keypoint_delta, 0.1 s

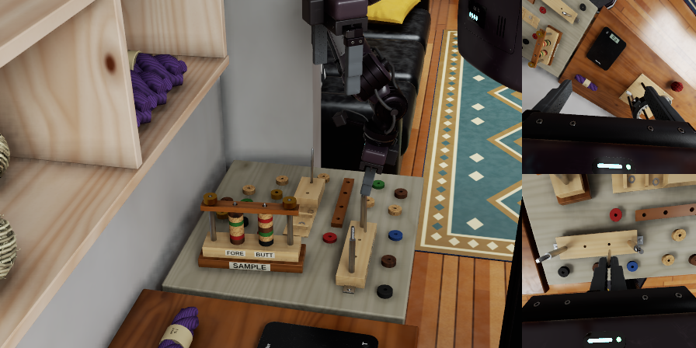R 192 852 1384, -17 99 4, 25 0 97, 5. L 91 427 1023, 0 100 0, 30 0 -95, 110. Base. Camera 1014, -2 50 86, 100 4 0

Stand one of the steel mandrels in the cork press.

R497508499499499506496499496 L500500499 B500500500
